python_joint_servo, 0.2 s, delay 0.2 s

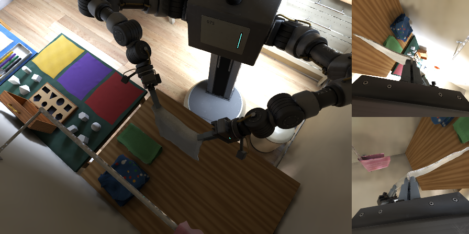R joints 123 44 -104 123 -39 -12 34, 566 -111 1206, 60 59 -54, -32 -44 -84, 3. L joints 125 38 -118 102 -21 15 15, 619 98 1208, 39 -73 -57, 19 -54 82, 3. Torso joints 737. Base. Camera 827 158 1949, -30 -22 -93, -43 90 -8
right.servo_j([2.141, 0.767, -1.820, 2.154, -0.673, -0.204, 0.589])
right.gripper.move(0.003)
left.servo_j([2.177, 0.667, -2.055, 1.788, -0.366, 0.270, 0.264])
left.gripper.move(0.003)
torso.move(0.737)
base.move(0.000, 0.000, 0.000)

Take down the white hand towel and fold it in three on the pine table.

right.servo_j([2.127, 0.692, -1.826, 2.099, -0.628, -0.182, 0.562])
left.servo_j([2.206, 0.751, -2.065, 1.848, -0.400, 0.239, 0.267])
base.move(0.000, 0.000, -0.041)
